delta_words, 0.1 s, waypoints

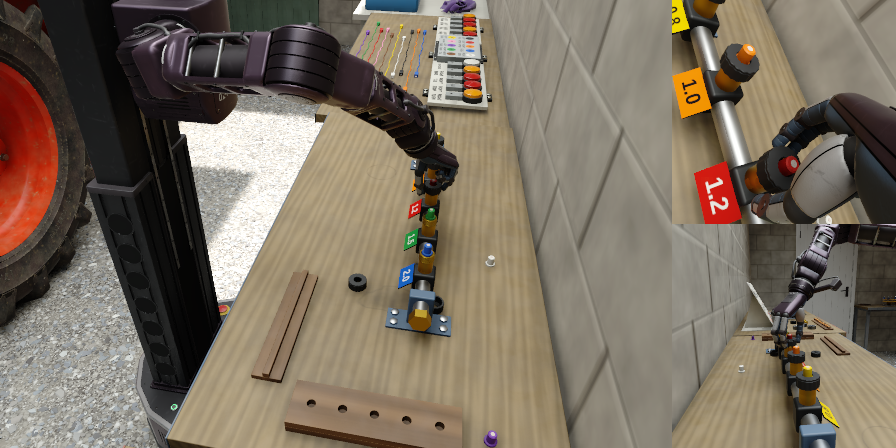R 194 544 858, -1 100 0, 88 1 47, 40, tips 12 13 105, 20 65 106, 6 66 106, -8 34 56, -18 32 49. Base. Camera 1495, 0 60 80, 100 0 0

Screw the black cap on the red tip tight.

R right 2 up 1 ccw 15 open 1t500500500i500500500m500500500r500500500l500500500 B500500500
